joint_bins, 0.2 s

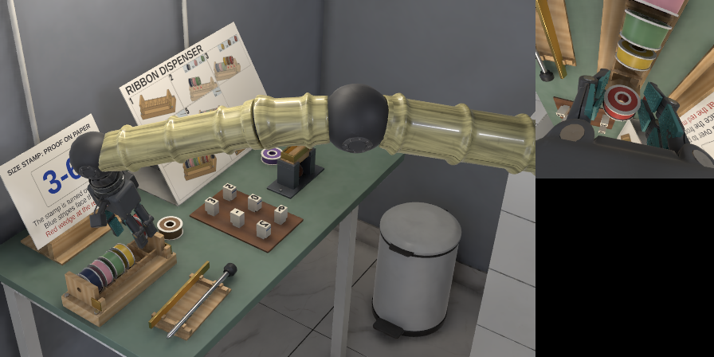R joints 108 -6 -24 40 9 -81 120, 989 -314 104, -20 -25 -95, 80 -60 0, 55. Torso joints 562. Camera 754 986 1153, -2 -81 -58, -100 3 0

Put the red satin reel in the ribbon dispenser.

126 128 128 130 128 132 129 102 128
